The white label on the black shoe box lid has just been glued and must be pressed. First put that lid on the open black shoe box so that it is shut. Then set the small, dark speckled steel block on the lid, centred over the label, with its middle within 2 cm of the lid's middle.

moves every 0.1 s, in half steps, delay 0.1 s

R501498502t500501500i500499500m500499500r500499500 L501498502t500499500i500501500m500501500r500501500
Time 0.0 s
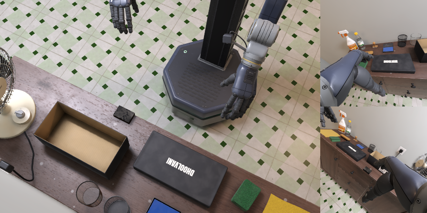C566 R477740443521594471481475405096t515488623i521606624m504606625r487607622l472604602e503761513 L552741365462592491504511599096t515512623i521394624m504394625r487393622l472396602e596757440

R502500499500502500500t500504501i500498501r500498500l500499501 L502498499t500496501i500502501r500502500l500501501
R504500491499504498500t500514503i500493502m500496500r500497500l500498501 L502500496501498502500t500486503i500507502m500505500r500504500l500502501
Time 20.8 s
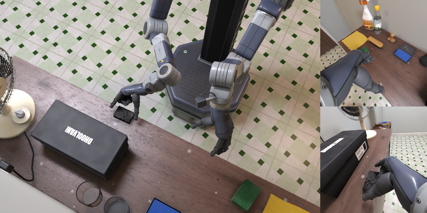C566 R466799380466571438412499547065t515492624i515602625m506544574r490540565l479539558e496791471 L536754336454588487442481579090t515506624i521401626m504401626r488400622l472401605e570764408

Rl500500501
R501502502t500503500i499499500
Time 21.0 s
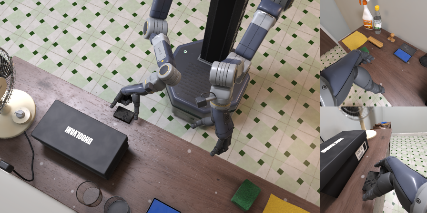C566 R466799380466571438412499547065t515492624i515600626m506544574r490540566l479538559e496791471 L536754336454588487442481579090t515506624i521401626m504401626r488400622l472401605e570764408

R501512502t501510502i500493502m500500499l500501500
R501522502t500502500i500501500m500499500
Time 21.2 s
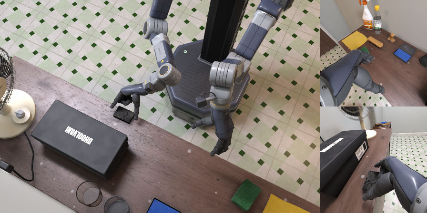C566 R466799380466571438412499547062t515494624i515598626m506544574r490540566l479539559e496791471 L536754336454588487442481579090t515506624i521401626m504401626r488400622l472401605e570764408

R501524502t500511502i500493502m500500499
R501522502t500497499i500504499m500500501l500500501
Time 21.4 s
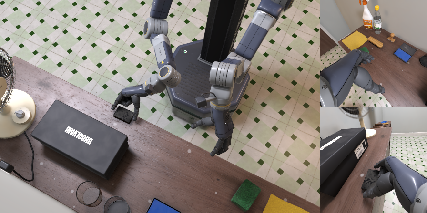C566 R466802380466571438412499547057t515498625i515597626m506543574r490540566l479539559e497791472 L536754336454588487442481579090t515506624i521401626m504401626r488400622l472401605e570764408

R499512503t500507501i500495501m500500499l501500500
Rt500494499i500505499m500500501l500500501
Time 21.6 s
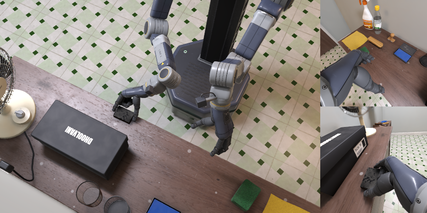C566 R466804380466571438412499547054t516500625i515595627m506544574r490540566l479539559e497792473 L536754336454588487442481579090t515506624i521401626m504401626r488400622l472401605e570764408

Rt499505501i500496501m500500499l500500499
R501500502t500514501i501487502m500500497r500500497l500500497
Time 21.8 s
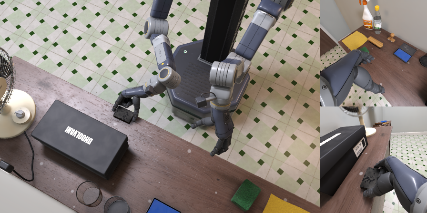C566 R466804380466571438412499547055t516499625i515596627m506544574r490540566l479539560e497792473 L536754336454588487442481579090t515506624i521401626m504401626r488400622l472401605e570764408

Rt500525500i501476501
Rt500525499i501476500m500500497r500500497
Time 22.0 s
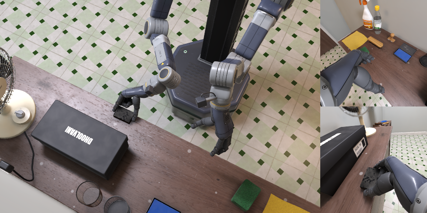C566 R466804380466571438412499547048t516504626i516590628m506544572r490540564l479539558e497792473 L536754336454588487442481579090t515506624i521401626m504401626r488400622l472401605e570764408

Rt501534496i502468497m500500497r500500497l501501498
Rt501538495i502466497m500500497l501501498
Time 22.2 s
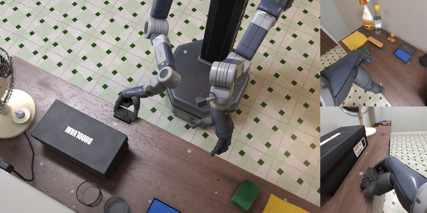C566 R466804380466571438412499547045t517505626i515587628m506544571r490540563l479539557e497792473 L536754336454588487442481579090t515506624i521401626m504401626r488400622l472401605e570764408

Rt501540493i502464495m500500497r500500497l501501498
Rm500500497r500500497l500500498
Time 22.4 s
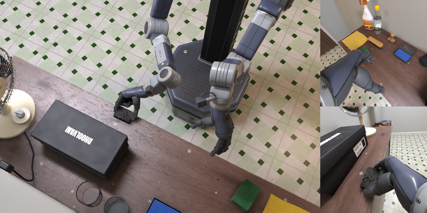C566 R466804380466571438412499547044t517506626i516587628m506544568r490540561l479540555e497792473 L536754336454588487442481579090t515506624i521401626m504401626r488400622l472401605e570764408

Rm500500497l500500498
Ri503464495m500500497r499501497l500500498
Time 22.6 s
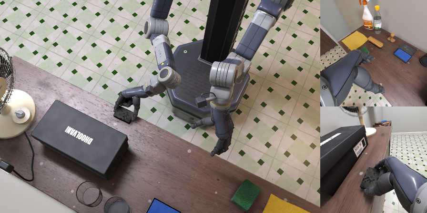C566 R466804380466571438412499547044t516506626i515587628m506544567r491540559l479540554e497792473 L536754336454588487442481579090t515506624i521401626m504401626r488400622l472401605e570764408

Rm500500497l500501498
R499496503
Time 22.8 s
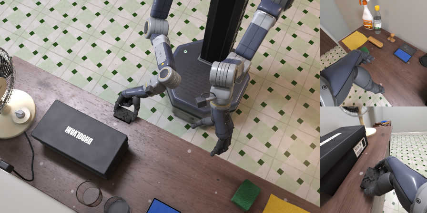C566 R466804380466571438412499547044t517506626i515587628m506544565r490541558l479540552e497792473 L536754336454588487442481579090t515506624i521401626m504401626r488400622l472401605e570764408

R499488503
R501472502m500501499r500502499l500501499
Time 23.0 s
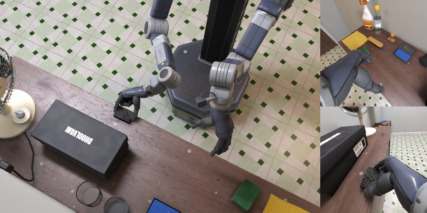C566 R466804380466571438412499547044t516506626i515587628m507544563r490541557l479541552e497792473 L536754336454588487442481579090t515506624i521401626m504401626r488400622l472401605e570764408

R501450502
R500428500
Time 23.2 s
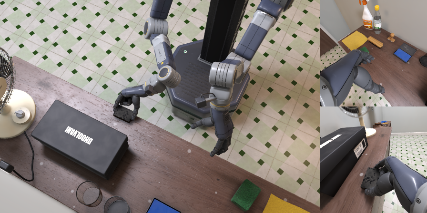C566 R466801380466571438412499547044t514507626i515587628m506544563r490542556l478542551e497792472 L536754336454588487442481579090t515506624i521401626m504401626r488400622l472401605e570764408

R497408499e484470470
R488398491t506539494e479460461
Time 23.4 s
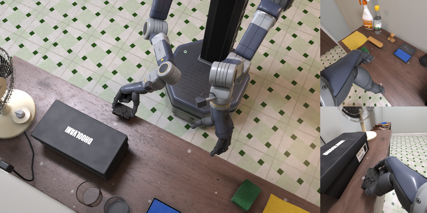C566 R466793380466571438412499547044t513507626i515587628m506545563r490543556l478542551e496790470 L536754336454588487442481579090t515506624i521401626m504401626r488400622l472401605e570764408

R474400481500498500500e478452457
R456414466500496500500e477446458
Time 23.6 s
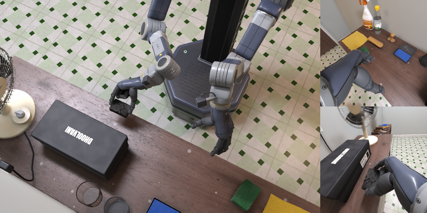C566 R464782378466571438412499547044t513507626i515587628m506545563r490543556l478542551e494786466 L536754336454588487442481579090t515506624i521401626m504401626r488400622l472401605e570764408

R439432453498492501500t507539494
R426452444498490501500
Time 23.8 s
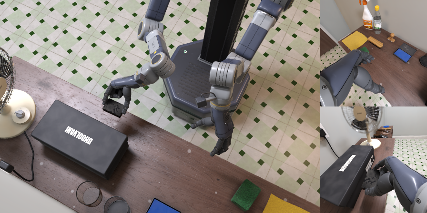C566 R458774374468571437411499545044t513507626i515587628m506545563r490543556l478542551e492780461 L536754336454588487442481579090t515506624i521401626m504401626r488400622l472401605e570764408

R419474437500490500500
R419488437500490500500
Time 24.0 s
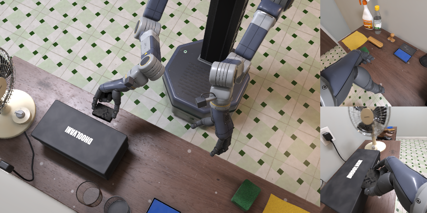C566 R450770367470571436409499542044t515507626i515587628m506545563r490543556l478542551e489774458 L536754336454588487442481579090t515506624i521401626m504401626r488400622l472401605e570764408

R421496440498492501500
R430498447498492501500
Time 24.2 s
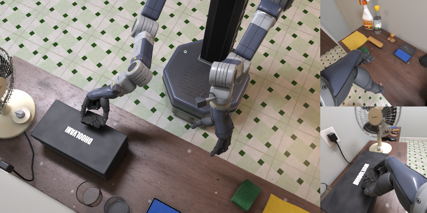C566 R441770359472571436408499539044t515507626i515587628m506545563r490543556l478542551e487768454 L536754336454588487442481579090t515506624i521401626m504401626r488400622l472401605e570764408

R443504457
R462508472498496501500
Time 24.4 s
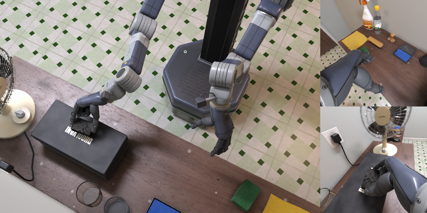C566 R433770353474571435407499536044t516507626i515587628m506545563r490543556l478542551e485761452 L536754336454588487442481579090t515506624i521401626m504401626r488400622l472401605e570764408

R482510485
R492508495
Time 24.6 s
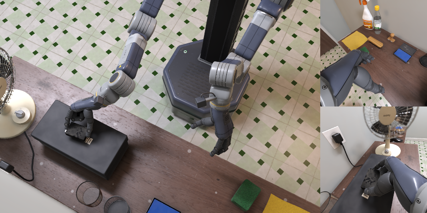C566 R430771350475571435406499535044t516507626i515587628m506545563r490543556l478542551e485756450 L536754336454588487442481579090t515506624i521401626m504401626r488400622l472401605e570764408

hold
hold
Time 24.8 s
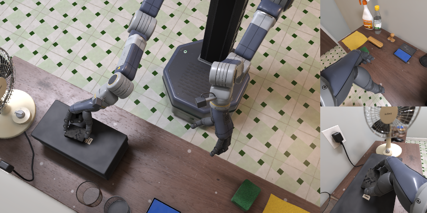C566 R429773350475571434406499535044t516507626i515587628m506545563r490543556l478542551e485755449 L536754336454588487442481579090t515506624i521401626m504401626r488400622l472401605e570764408

hold
hold
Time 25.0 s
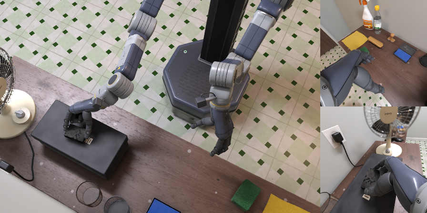C566 R429773350475571434406499535044t516507626i515587628m506545563r490543556l478542551e485755449 L536754336454588487442481579090t515506624i521401626m504401626r488400622l472401605e570764408

hold
hold
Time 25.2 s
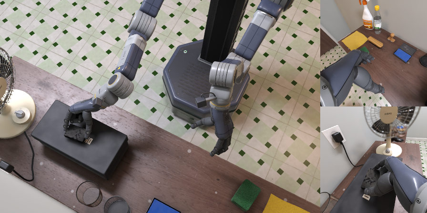C566 R429773350475571434406499535044t516507626i515587628m506545563r490543556l478542551e485755449 L536754336454588487442481579090t515506624i521401626m504401626r488400622l472401605e570764408

hold
R505494504
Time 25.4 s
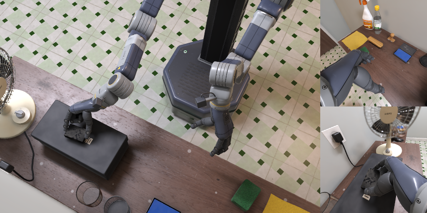C566 R429773350475571434406499535044t516507626i515587628m506545563r490543556l478542551e485755449 L536754336454588487442481579090t515506624i521401626m504401626r488400622l472401605e570764408

hold
hold
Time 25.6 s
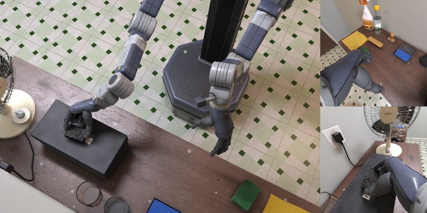C566 R429772350475571434406499535044t516507626i515587628m506545563r490543556l478542551e485755449 L536754336454588487442481579090t515506624i521401626m504401626r488400622l472401605e570764408

hold
R500504504
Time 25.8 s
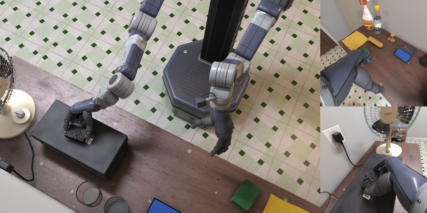C566 R429772350475571434406499535044t516507626i515587628m506545563r490543556l478542551e485755449 L536754336454588487442481579090t515506624i521401626m504401626r488400622l472401605e570764408

R502510503
R502514503
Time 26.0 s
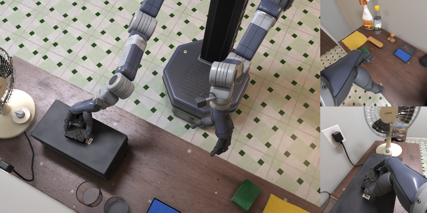C566 R429774350475571434406499535044t516507626i515587628m506545563r490543556l478542551e485755449 L536754336454588487442481579090t515506624i521401626m504401626r488400622l472401605e570764408

R502510503
R501510506
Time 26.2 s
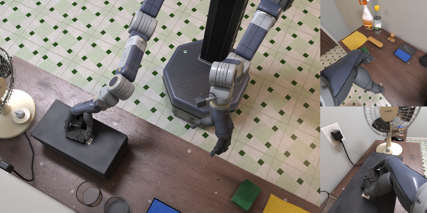C566 R429775349475571434406499535044t516507626i515587628m506545563r490543556l478542551e485756449 L536754336454588487442481579090t515506624i521401626m504401626r488400622l472401605e570764408

R500514504t503530497i501473498
R501514502t500510500i499491500
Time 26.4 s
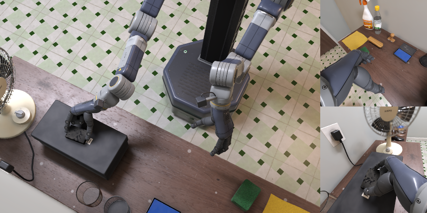C566 R429775350474570434406499535044t517507626i516587628m506545563r490543556l478542551e485756449 L536754336454588487442481579090t515506624i521401626m504401626r488400622l472401605e570764408

R502516503t498499500i499501500
R500514504t499498500i500502500
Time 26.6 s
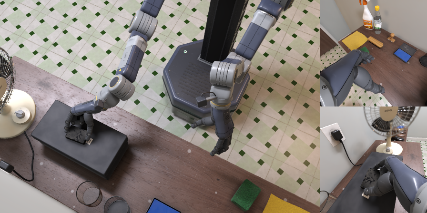C566 R429776349474570434406499535045t518506626i516588628m506545563r490543556l478542551e485756449 L536754336454588487442481579090t515506624i521401626m504401626r488400622l472401605e570764408

Rt498496500i500502500
Rt499496501i500502500
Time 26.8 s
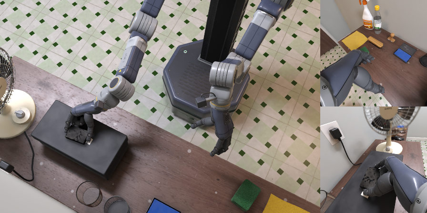C566 R429777349475571434406499535048t517504626i516590628m506545563r490543556l478542551e486756450 L536754336454588487442481579090t515506624i521401626m504401626r488400622l472401605e570764408

Rt498487498i500510498m500499505r500498504l500498503
R502500503t497483496i499512497m500498507r500499504l500499503
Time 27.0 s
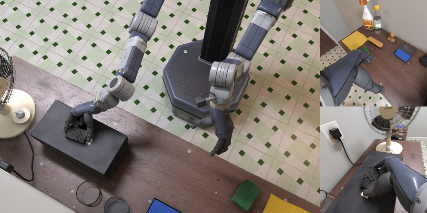C566 R429777350475571434406499535051t518502626i516592627m506545563r490543556l478542551e485756450 L536754336454588487442481579090t515506624i521401626m504401626r488400622l472401605e570764408

R502492503t497483495i500510497m500498508r500498507l501498506
R502478503t497487495i500506498m500500506l500499503
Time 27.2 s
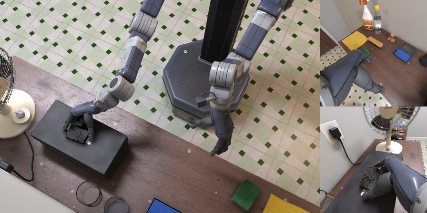C566 R429778350475571434406499535066t516491624i515601625m506543568r490541559l478541554e485756450 L536754336454588487442481579090t515506624i521401626m504401626r488400622l472401605e570764408

R502458503t499497499m500501505r500500504
R503442510t500503501i500504499r500500502l500500502
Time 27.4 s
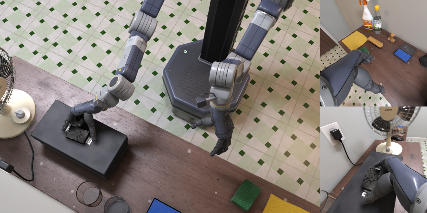C566 R429775350475571434406499535074t514483621i515601625m506543572r490540563l478540556e485756449 L536754336454588487442481579090t515506624i521401626m504401626r488400622l472401605e570764408

R514430527507500496500t501505502i500504499r500500502
R525426548514500492500
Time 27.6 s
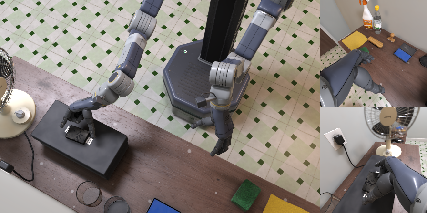C566 R430768351475571435406499535073t514485622i515603625m506544574r490541564l478540557e485754449 L536754336454588487442481579090t515506624i521401626m504401626r488400622l472401605e570764408

R534438568520500490500r500500501l501500501
R540454581522500489500r500500501e486510511
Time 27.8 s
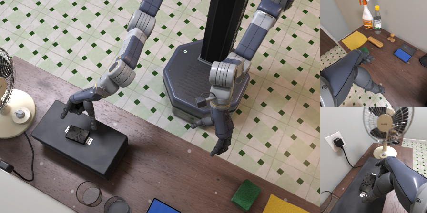C566 R433760357478576439406500535072t515487623i515604624m506544574r490540565l478540558e484754449 L536754336454588487442481579090t515506624i521401626m504401626r488400622l472401605e570764408

R544464583523500488500l500500501e486508511
R543468582523500488500
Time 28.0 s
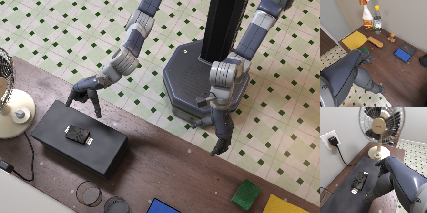C566 R438756366481581445406501535071t515488623i515604624m506544574r490541566l479540558e483756451 L536754336454588487442481579090t515506624i521401626m504401626r488400622l472401605e570764408

R539472572519500489500l500499501
R532476560515500491500
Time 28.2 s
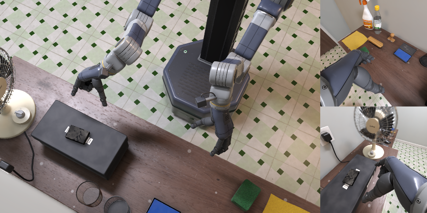C566 R442753375484586452406503535071t515488623i515604624m506544574r490540566l478540559e481756452 L536754336454588487442481579090t515506624i521401626m504401626r488400622l472401605e570764408

R522484543513500494500
R512490528
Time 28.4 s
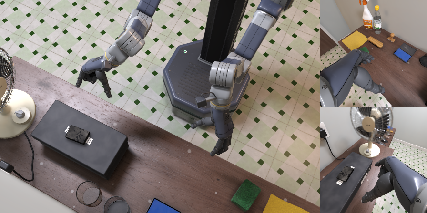C566 R445751380487589456406504535071t515488623i515604624m506544574r490540566l478539560e481757452 L536754336454588487442481579090t515506624i521401626m504401626r488400622l472401605e570764408

R506496513503500498500
R503498505
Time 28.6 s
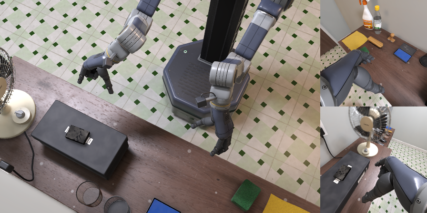C566 R446750383487590458406503535071t515488623i515604624m506544574r490540566l479539560e481757452 L536754336454588487442481579090t515506624i521401626m504401626r488400622l472401605e570764408

hold
hold
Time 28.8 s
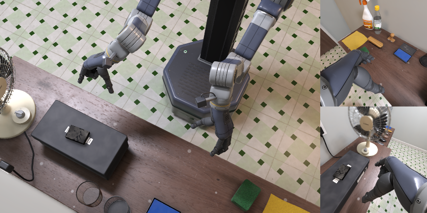C566 R447750383488590458406504535071t515488623i515604624m506544574r490540566l479539560e481756452 L536754336454588487442481579090t515506624i521401626m504401626r488400622l472401605e570764408

hold
hold
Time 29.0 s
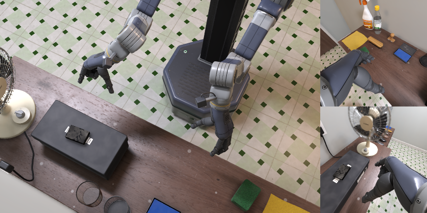C566 R447750383488590458406504535071t515488623i515604624m506544574r490540566l479539560e481756452 L536754336454588487442481579090t515506624i521401626m504401626r488400622l472401605e570764408

R499500503
hold
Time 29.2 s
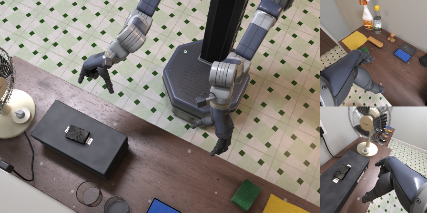C566 R447750383488590458406504535071t515488623i515604624m506544574r490540566l479539560e481756452 L536754336454588487442481579090t515506624i521401626m504401626r488400622l472401605e570764408

hold
hold
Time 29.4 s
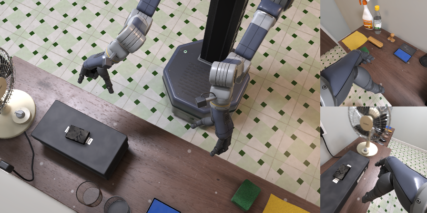C566 R446750383488590458406504535071t515488623i515604624m506544574r490540566l479539560e481757452 L536754336454588487442481579090t515506624i521401626m504401626r488400622l472401605e570764408

hold
hold
